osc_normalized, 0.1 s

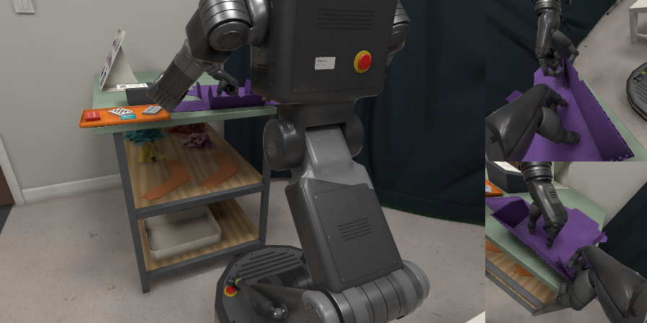R 432 -65 851, 1 22 -98, 98 21 5, 17, tips 16 24 106, 17 69 106, 6 44 67, -10 42 58, -22 41 52. L 490 46 838, 1 -1 -100, 3 100 -1, 42, tips 14 -5 126, 15 -78 129, 6 -45 63, -11 -42 56, -22 -42 51. Base. Camera -610 444 1148, 82 -35 -44, -38 -93 2

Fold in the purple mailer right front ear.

[0.000, 0.000, 0.000, 0.000, 0.000, 0.000, 0.48, 0.000, 0.000, 0.000, -0.002, 0.012, 0.000, 0.000, 0.002, 0.012, 0.000, 0.000, 0.000, 0.000, 0.000, 0.000, 0.000, 0.000, 0.000, 0.000, 0.000, 0.000, 0.17, 0.000, 0.014, 0.002, 0.000, -0.015, 0.000, 0.000, 0.000, 0.000, 0.000, 0.000, 0.000, 0.000, 0.000, 0.000, 0.000, 0.000, 0.000]
